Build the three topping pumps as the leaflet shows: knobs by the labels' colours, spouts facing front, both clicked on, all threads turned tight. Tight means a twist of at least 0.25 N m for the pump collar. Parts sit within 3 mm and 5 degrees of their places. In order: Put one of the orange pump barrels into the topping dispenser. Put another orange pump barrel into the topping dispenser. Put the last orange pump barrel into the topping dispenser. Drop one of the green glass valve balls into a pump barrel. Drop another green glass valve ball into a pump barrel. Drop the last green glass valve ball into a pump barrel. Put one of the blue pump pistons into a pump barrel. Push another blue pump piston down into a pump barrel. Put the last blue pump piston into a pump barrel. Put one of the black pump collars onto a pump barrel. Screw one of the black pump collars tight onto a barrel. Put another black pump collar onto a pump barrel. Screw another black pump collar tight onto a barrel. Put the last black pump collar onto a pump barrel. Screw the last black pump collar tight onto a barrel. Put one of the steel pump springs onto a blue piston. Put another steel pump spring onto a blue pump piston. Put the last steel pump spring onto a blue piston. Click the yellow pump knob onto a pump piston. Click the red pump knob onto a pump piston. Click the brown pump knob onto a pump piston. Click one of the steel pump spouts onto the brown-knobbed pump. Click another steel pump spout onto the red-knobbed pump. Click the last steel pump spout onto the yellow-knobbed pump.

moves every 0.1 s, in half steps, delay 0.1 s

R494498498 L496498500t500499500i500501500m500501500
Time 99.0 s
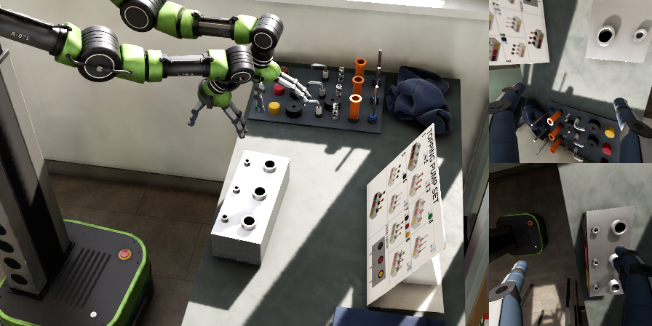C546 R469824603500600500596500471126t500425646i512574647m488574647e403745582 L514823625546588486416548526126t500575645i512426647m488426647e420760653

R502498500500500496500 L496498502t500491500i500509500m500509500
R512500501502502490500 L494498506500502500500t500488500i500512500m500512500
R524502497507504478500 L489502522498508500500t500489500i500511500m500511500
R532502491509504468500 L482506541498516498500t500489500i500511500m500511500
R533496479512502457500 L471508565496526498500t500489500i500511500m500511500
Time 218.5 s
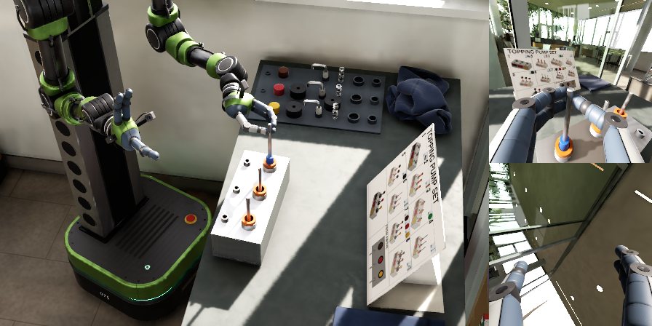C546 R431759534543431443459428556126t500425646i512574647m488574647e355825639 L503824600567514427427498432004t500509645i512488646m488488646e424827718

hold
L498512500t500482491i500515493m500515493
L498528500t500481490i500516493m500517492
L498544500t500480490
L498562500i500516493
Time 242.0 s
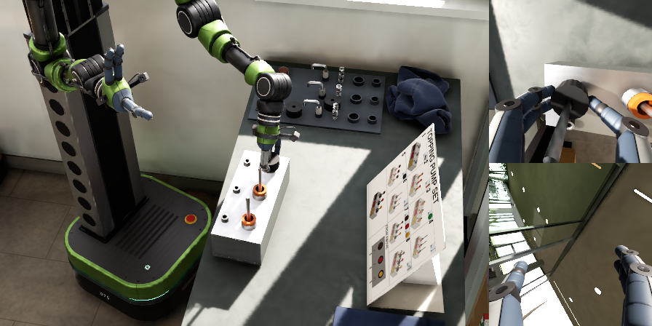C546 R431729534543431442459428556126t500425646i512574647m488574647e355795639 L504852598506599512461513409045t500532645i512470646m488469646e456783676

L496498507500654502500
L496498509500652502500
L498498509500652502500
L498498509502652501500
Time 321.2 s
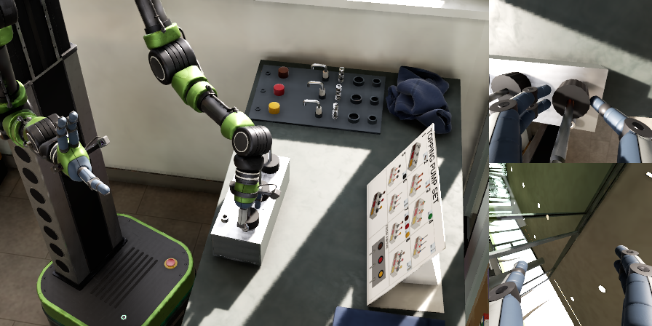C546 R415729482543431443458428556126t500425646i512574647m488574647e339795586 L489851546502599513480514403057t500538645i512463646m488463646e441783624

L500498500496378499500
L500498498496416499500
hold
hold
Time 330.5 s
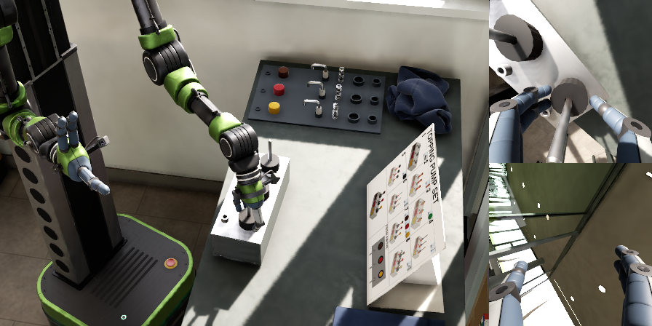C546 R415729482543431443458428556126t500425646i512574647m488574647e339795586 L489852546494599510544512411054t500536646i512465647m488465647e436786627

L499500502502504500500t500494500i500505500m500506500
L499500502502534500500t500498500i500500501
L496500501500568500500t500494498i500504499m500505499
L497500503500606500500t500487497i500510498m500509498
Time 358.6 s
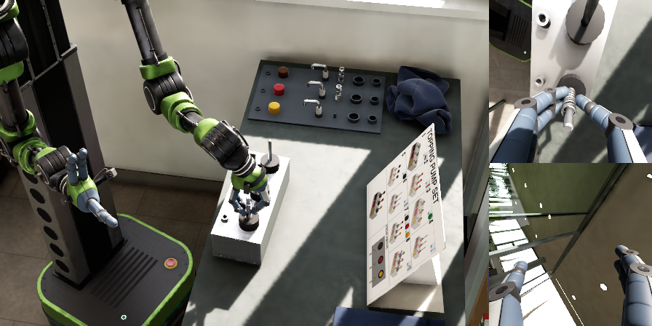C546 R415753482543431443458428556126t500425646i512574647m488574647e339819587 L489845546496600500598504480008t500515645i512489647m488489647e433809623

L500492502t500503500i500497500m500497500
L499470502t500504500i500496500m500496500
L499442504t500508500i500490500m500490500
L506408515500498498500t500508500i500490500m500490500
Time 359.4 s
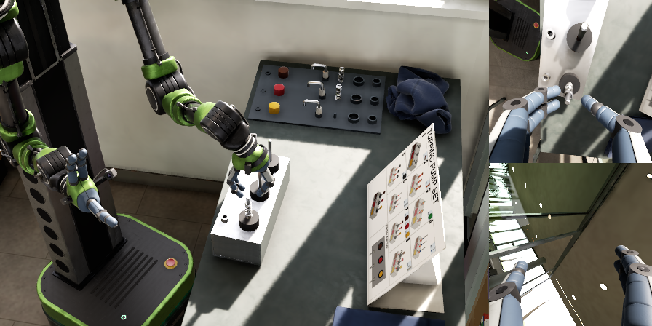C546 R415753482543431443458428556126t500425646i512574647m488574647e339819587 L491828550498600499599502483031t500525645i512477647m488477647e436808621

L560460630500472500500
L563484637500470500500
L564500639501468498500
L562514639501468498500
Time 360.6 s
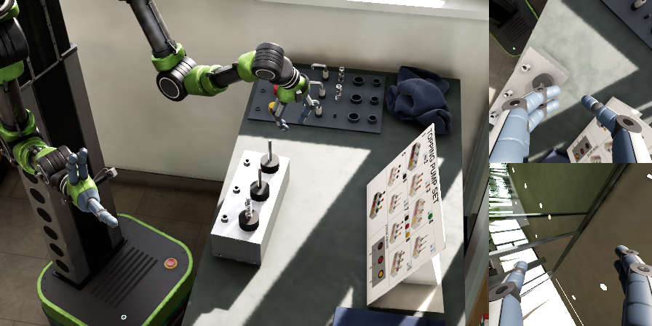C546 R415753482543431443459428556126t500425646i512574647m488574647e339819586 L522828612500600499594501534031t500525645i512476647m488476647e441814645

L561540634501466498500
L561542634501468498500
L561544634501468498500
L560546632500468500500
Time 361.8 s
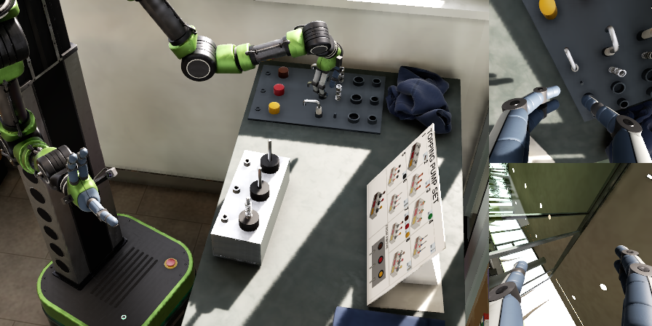C546 R415753482544431443459428556126t500425646i512574647m488574647e339819586 L552850674500600499565501576031t500525645i512476647m488476647e456810662

L556552624501478498500
L547552602500482498500
L535548576500488498500
L519532545
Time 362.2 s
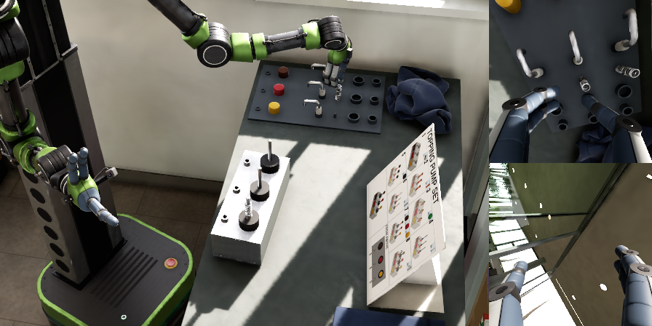C546 R416753483544431443459428556126t500425646i512574647m488574647e339819586 L562859694499600500555501583031t500525645i512476647m488476647e466803670

hold
L499504506
hold
hold
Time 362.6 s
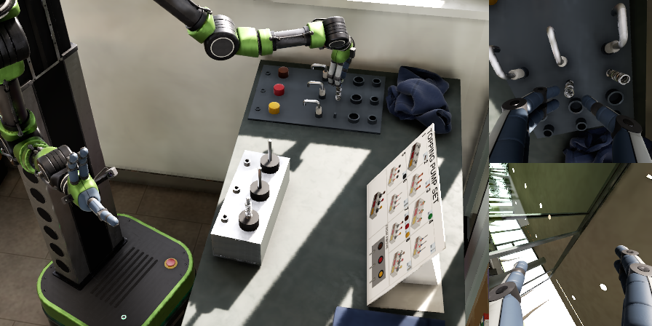C546 R416753483544431443459428556126t500425646i512574647m488574647e339819586 L564863700500600499553501585031t500525645i512476647m488476647e470800672

hold
hold
hold
L497496497
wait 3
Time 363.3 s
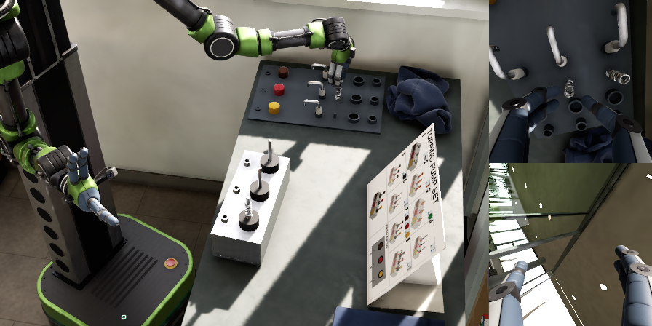C546 R416753483543431443459428556126t500425646i512574647m488574647e339819586 L564863700500600500553500585031t500525645i512476647m488476647e470800672

L498498499
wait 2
L498522499t500495500i500506500m500506500
L498546499
L498566499t500495500i500506500m500506500
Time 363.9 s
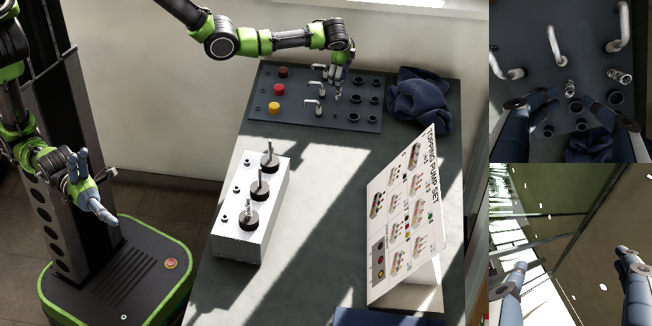C546 R415753482543431443459428556126t500425646i512574647m488574647e339819586 L564865700500600500553500585027t500523645i512479647m488479647e470800672

L498570499t500495500i500506500m500506500
L498552499t500495500i500506500m500506500
Lt500495500i500506500m500506500
Lt500495500i500506499m500506499
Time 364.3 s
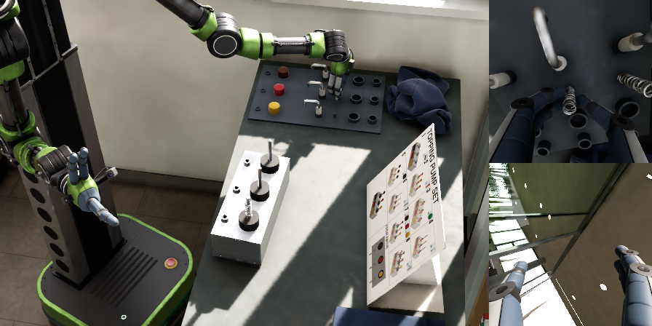C546 R416753483544431443459428556126t500425646i512574647m488574647e339819586 L564875699500600499553501585013t500517645i512486647m488486647e472798672

Lt500498500i500506499m500506499
Lt500498499i500502499m500503499
Lt500494497i500504498m500504498
Lt500491496m500505497
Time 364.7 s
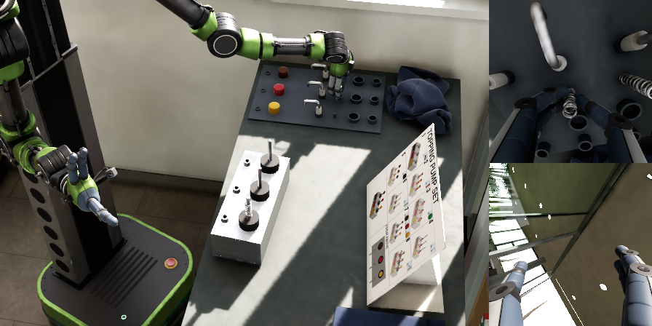C546 R415753482543431443459428556126t500425646i512574647m488574647e339819586 L564876699500600500553500585010t500516646i512489647m488489647e472798672

Lt500492497i500505498
Lm500506498
Lm500507498
L496494501
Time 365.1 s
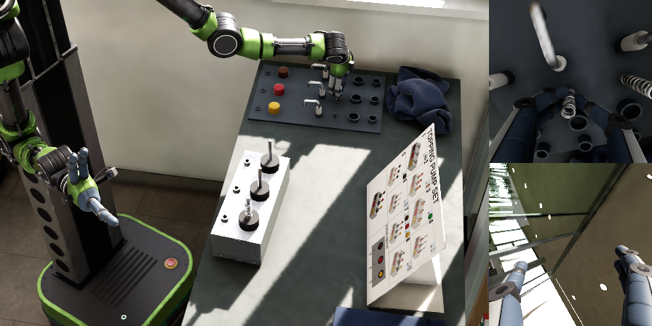C546 R416753483543431443459428556126t500425646i512574647m488574647e339819586 L564876699500600500553500585008t500514645i512489646m488488647e472798672

L498472500
L495448497
L486422475500504500500
L471410447500508500500
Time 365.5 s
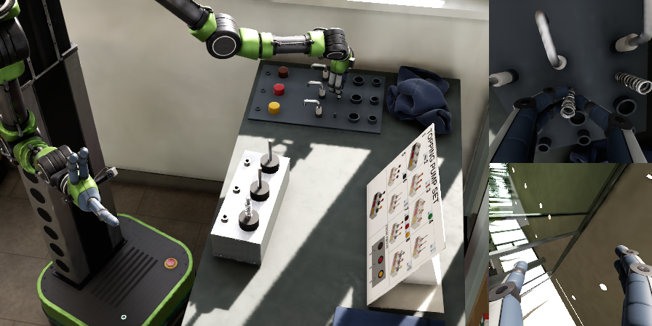C546 R416753483543431443459428556126t500425646i512574647m488574647e339819586 L564870699500600500553500585008t500514645i512489646m488488647e470800672

L456410418500512500500
L443418400500516500500
L438428387500520500500
L435432384500522500500
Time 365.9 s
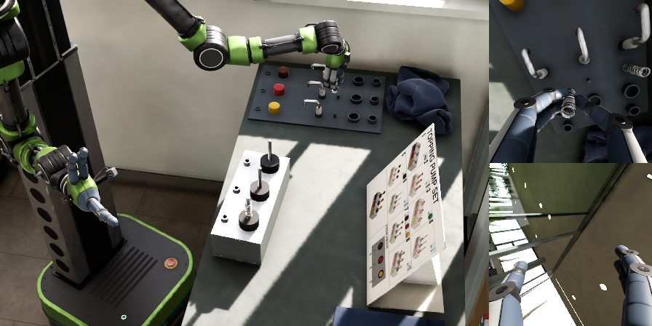C546 R415753482543431443459428556126t500425646i512574647m488574647e339819586 L558858687500600500559500581008t500514645i512489646m488488647e463806667

L435434382500522500500
L435436382500524502500
L434438380499524502500
L436438379499526502500
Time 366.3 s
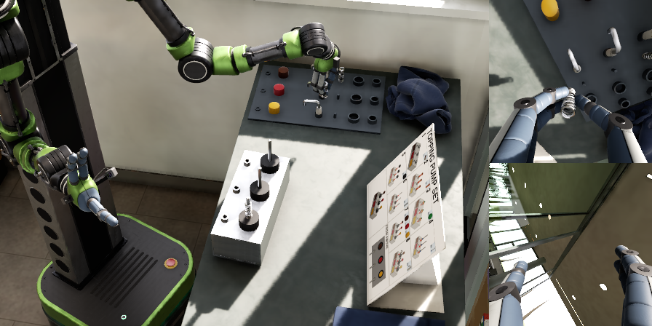C546 R415753482543431443459428556126t500425646i512574647m488574647e339819586 L548848668501600501568499573008t500514645i512489646m488488647e452811661

L436440379498526500500
L436440379500528500500
L434442380500528500500
L434444378500530502500
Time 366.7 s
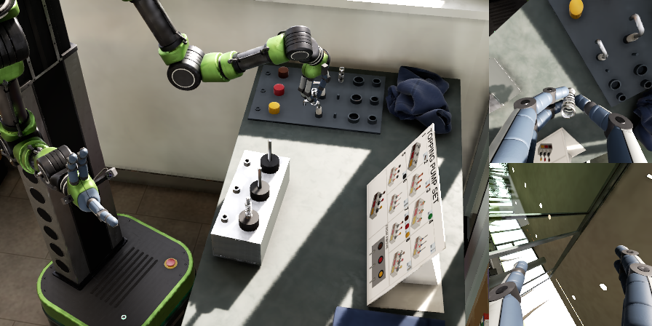C546 R415753482543431443459428556126t500425646i512574647m488574647e339819586 L538838649501600500578499562008t500514645i512489646m488488647e446814656

L434448378499530502500
L434450378499532502500
L434452378498532500500
L433454376498534500500
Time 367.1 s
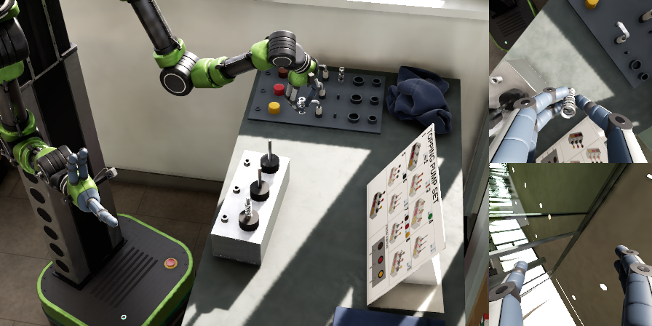C546 R415753482543431443459428556126t500425646i512574647m488574647e339819586 L528830630500600500588500548008t500514645i512489646m488488647e442815651

L433454376498534500500
L433456376498534500500
L433458376500534500500
L433460374500534500500
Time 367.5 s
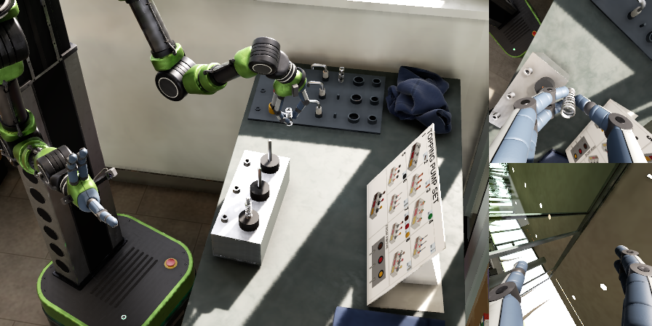C546 R415753482543431443459428556126t500425646i512574647m488574647e339819586 L517823610501600500595499531008t500514645i512489646m488488647e440815645

L433460374500534500500
L431462375499534502500
L432464377499534502500
L434468380499532502500
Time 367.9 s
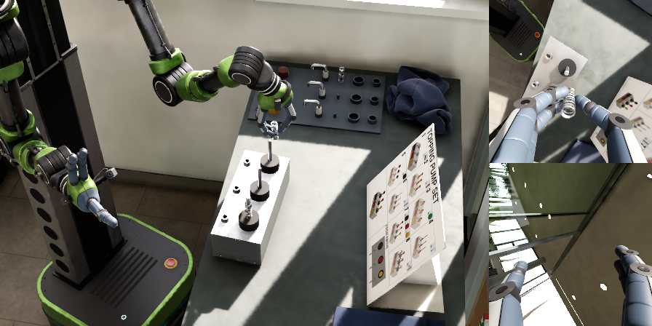C546 R415753482543431443459428556126t500425646i512574647m488574647e339819586 L507817590500600501599499513008t500514645i512489646m488488647e439813637

L445480398498526500500
L457494422498520500500
L472502453
hold
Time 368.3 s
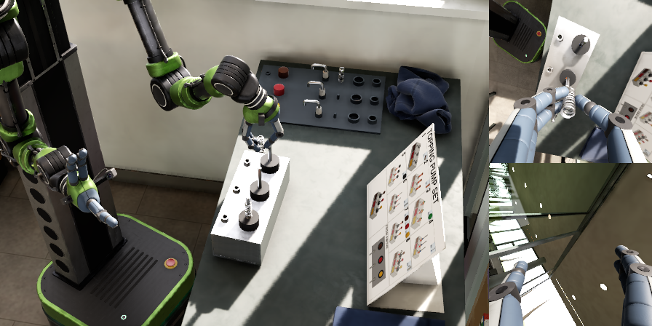C546 R415753482543431442458428556126t500425646i512574647m488574647e339819586 L498814574500600500600500499008t500514645i512489646m488488647e438810629

hold
hold
hold
hold
hold
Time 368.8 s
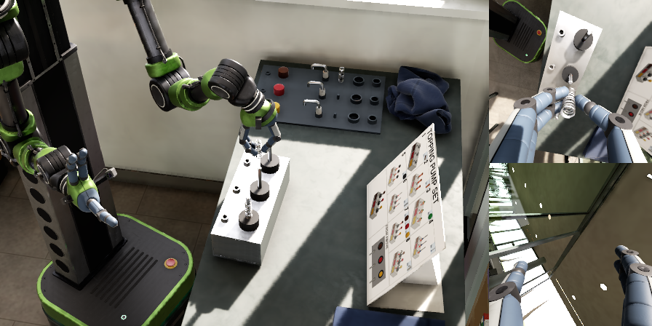C546 R415753482543431443459428556126t500425646i512574647m488574647e339819587 L497815572500600500600500497008t500514645i512489646m488488647e437810628

L499500502
L499500504
L499500506
hold
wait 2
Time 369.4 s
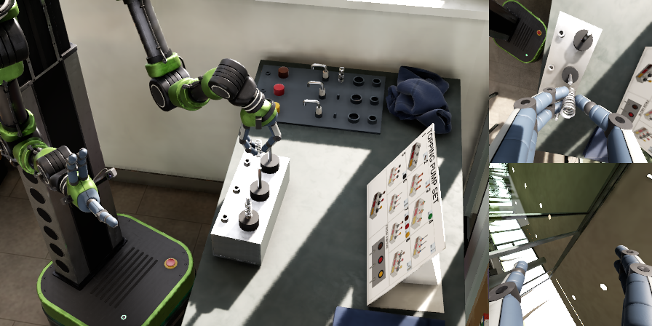C546 R415753482543431443459428556126t500425646i512574647m488574647e339819586 L497815572500600500600500497008t500514645i512489646m488488647e437810628

hold
L500524502501500504500
L501546504500500508500
L501556504
L501552504
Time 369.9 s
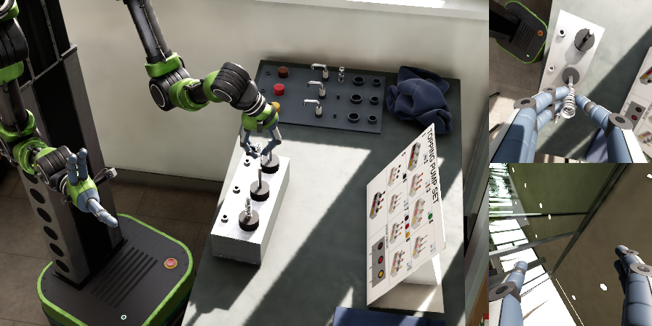C546 R415753482543431443458428556126t500425646i512574647m488574647e339819586 L497819572497600500600503497008t500514645i512489646m488488647e437811629

L500542502
L499532502
L499520502
hold
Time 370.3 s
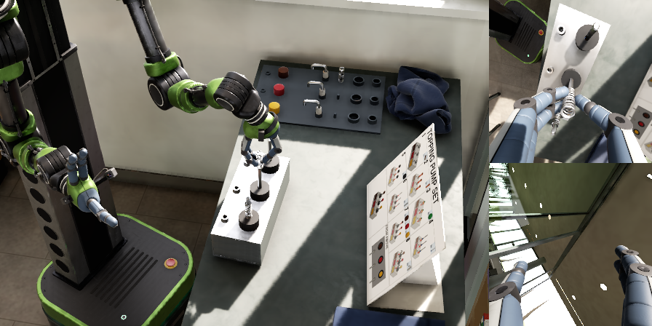C546 R415753482543431443459428556126t500425646i512574647m488574647e339819586 L497826573496600500600504497008t500514645i512489646m488488647e436812632

hold
hold
hold
L498518500
L498540500
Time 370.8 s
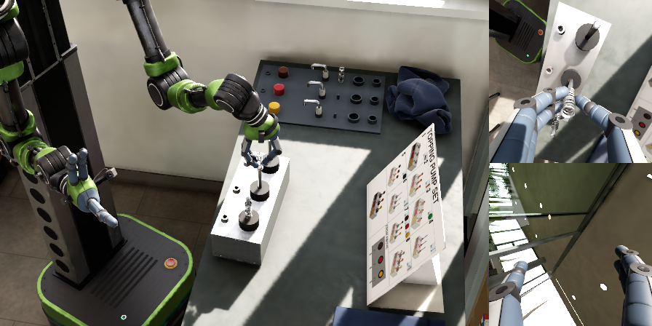C546 R415753482543431443459428556126t500425646i512574647m488574647e339819586 L497827573496600500600504497008t500514645i512489646m488488647e435813632

L496566501
L496578501
L496580501
L498570500
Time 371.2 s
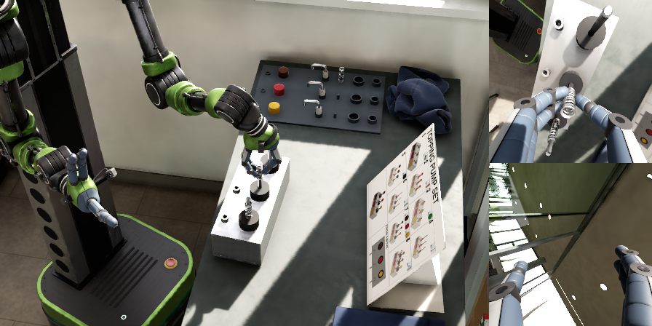C546 R415753482543431443459428556126t500425646i512574647m488574647e339819586 L497837572496600500600504497008t500514645i512489646m488488647e433814635

L498546500
hold
L499508502
hold
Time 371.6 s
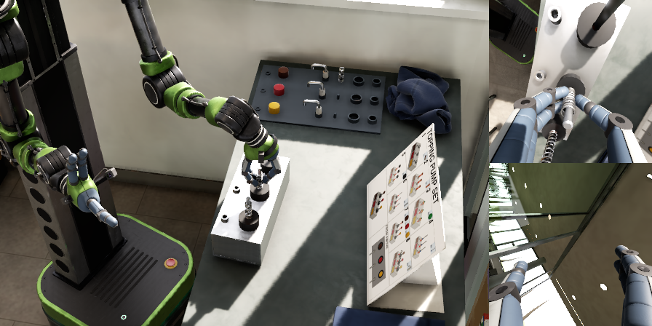C546 R415753482543431443459428556126t500425646i512574647m488574647e339819586 L497844572496600500600504497008t500514645i512489646m488488647e431815637

hold
hold
Lt500496499i500504499m500506498
L498496500t500499499i500501499m500502499
Lt500501500i500499500m500499500
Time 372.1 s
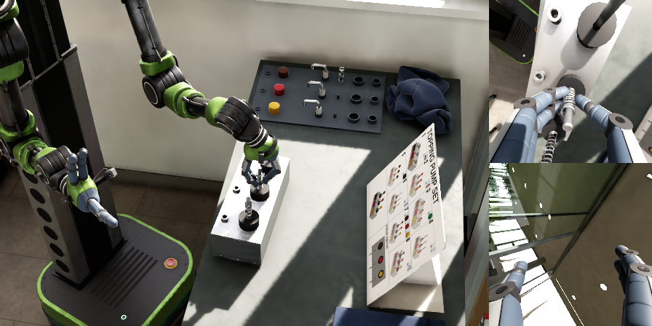C546 R415753482543431443459428556126t500425646i512574647m488574647e339819586 L497845572496600500600504497008t500514645i512489647m488488647e431815637

L498492500t500502500i500498500m500498500
L499472502t500503500i500496500m500496500
L501446504t500504500i500495500m500496500
L502410510500502500500t500509500i500489500m500489500
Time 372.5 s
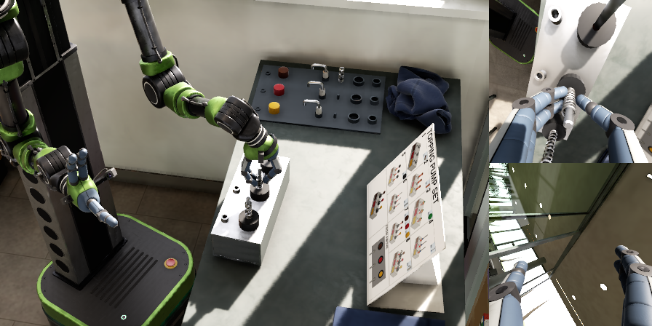C546 R415753482543431443459428556126t500425646i512574647m488574647e339819586 L497844572496600500600504497013t500517645i512487647m488486647e431815637

L506386517500504500500t500507500i500491500m500491500
L515374536500502498500
L524378558501498498500
L537398586501492498500
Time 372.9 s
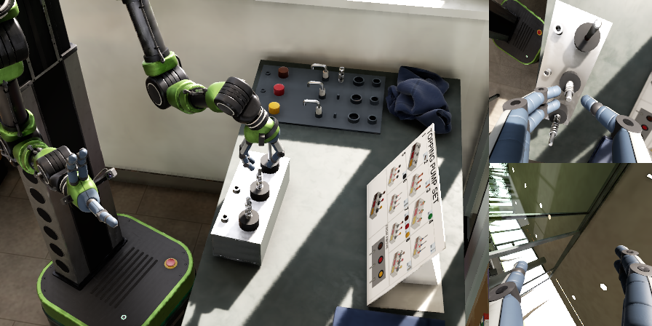C546 R415753482543431443458428556126t500425646i512574647m488574647e339819586 L498828574497600499600503496030t500525645i512477647m488477647e435813634

L548422606501486498500
L553450621500480498500
L558474630500478498500
L559494634501476498500
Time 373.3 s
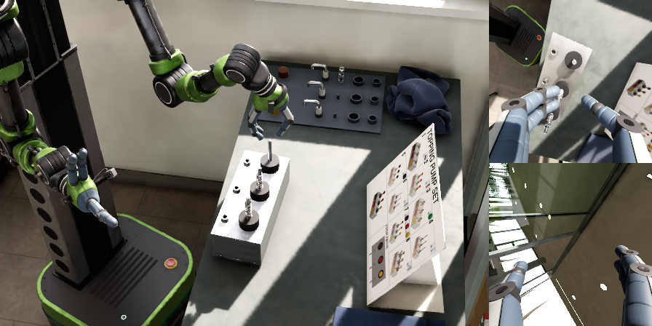C546 R415753482543431443458428556126t500425646i512574647m488574647e339819586 L505814589498600499600502502032t500525645i512476647m488476647e440812635

L561508634501476498500
L558518632501476498500
L558526632501476498500
L558532630501478498500
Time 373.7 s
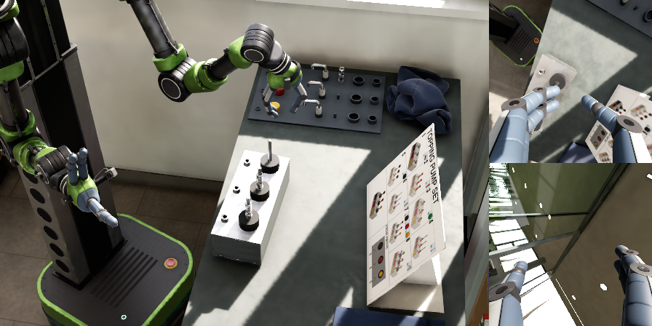C546 R415753482543431443459428556126t500425646i512574647m488574647e339819586 L515814610499600499599501515032t500525645i512476647m488476647e442813643

L558536630501478498500
L558540630502478500500
L557540628502478500500
L557542628502478500500
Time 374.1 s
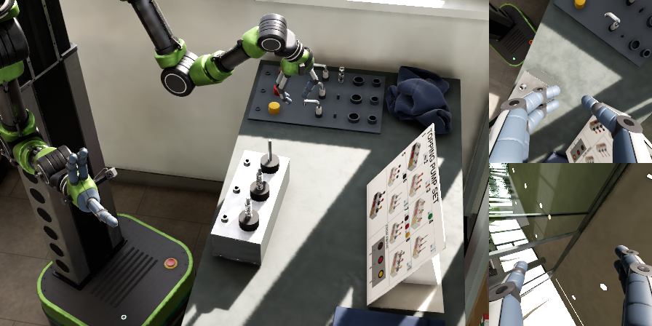C546 R415753482544431443459428556126t500425646i512574647m488574647e339819586 L525820630499600499596501527032t500525645i512476647m488476647e443815651

L557544626501480498500
L557546626501480498500
L555548627500482498500
L555550627500482498500
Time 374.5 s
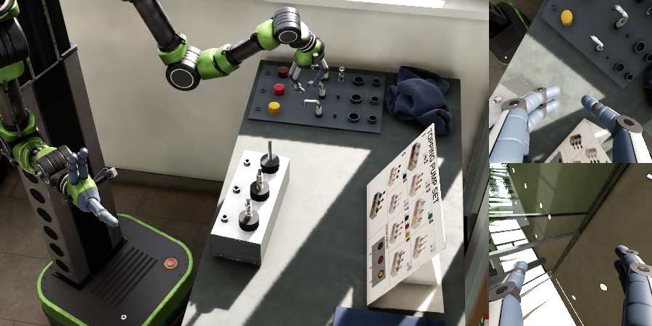C546 R415753482544431443459428556126t500425646i512574647m488574647e339819586 L535827650499600500592501538032t500525645i512476647m488476647e445814657

L554552625500484498500
L554552625502484500500
L554552623502486500500
L554554623502488500500
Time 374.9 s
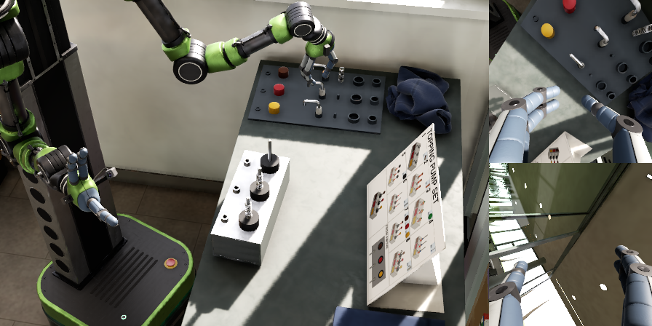C546 R415753482544431443459428556126t500425646i512574647m488574647e339819586 L544835670500600499588501547032t500525645i512476647m488476647e449813663

L554556623501488498500
L554556623501490498500
L553556621501490498500
L553556621500492498500
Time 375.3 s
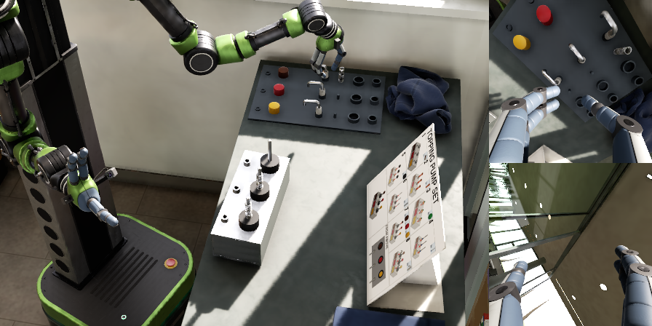C546 R416753482544431443459428556126t500425646i512574647m488574647e339819586 L553845690499600500585501553032t500525645i512476647m488476647e456810669

L553556621500492498500
L553556621501492498500
L552556615501494498500
L543554595
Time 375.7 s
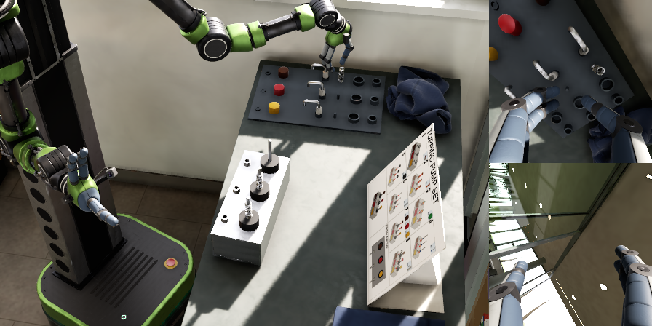C546 R416753483544431443459428556126t500425646i512574647m488574647e339819586 L563854709499600499582501557032t500525645i512476647m488476647e465803677

L531550571
L516534541
hold
hold
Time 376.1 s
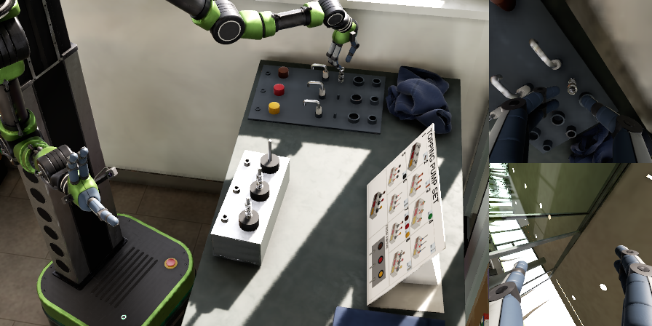C546 R416753483544431443459428556126t500425646i512574647m488574647e339819586 L569863723500600500582501558032t500525645i512476647m488476647e474794685

hold
L498498499
hold
hold
hold
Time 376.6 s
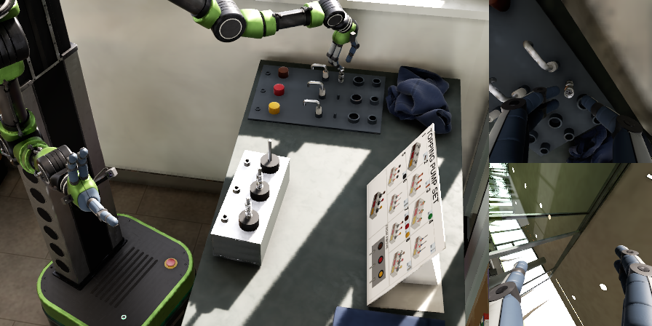C546 R416753482543431443459428556126t500425646i512574647m488574647e339819586 L569864723500600500582500558032t500525645i512476647m488476647e474793685

L497496497
hold
hold
L497496497
hold
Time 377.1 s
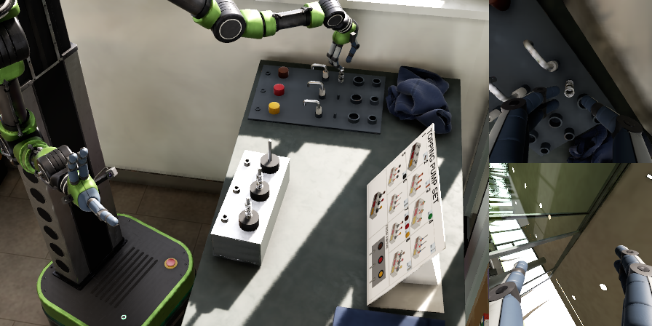C546 R416753483543431443459428556126t500425646i512574647m488574647e339819586 L569863723500600500582500558032t500525645i512476647m488476647e474794685

hold
hold
L496522501t500497500i500504500m500505499
L498548500t500496500i500505500m500506499
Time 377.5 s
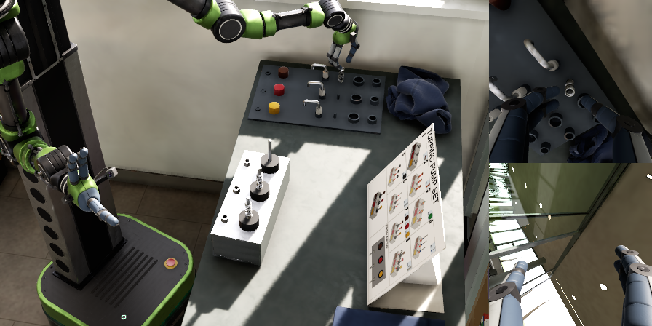C546 R416753483543431443459428556126t500425646i512574647m488574647e339819586 L569863723500600500582500558032t500525645i512476647m488476647e474794685

L499568502500498500500i500505500m500505500
L498570500t500496500i500505500m500504500
L498550500t500496500i500505500m500504500
Lt500496500i500505500m500505500
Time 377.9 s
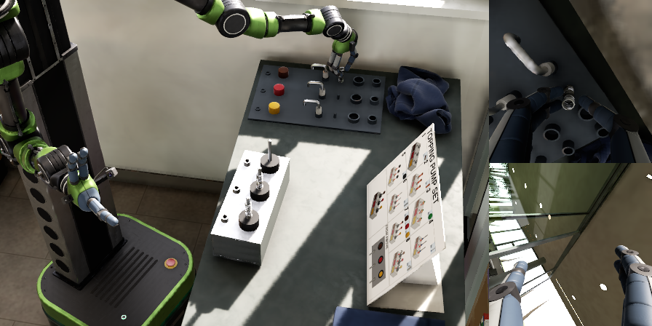C546 R416753483544431443459428556126t500425646i512574647m488574647e339819586 L569874723500600500581500559021t500520645i512482647m488482646e477790686

Lt500496500i500505500m500505500
L495500497t500496500i500505500m500505500
Lt500496500i500505500m500505500
Lt500501500i500505500m500505500
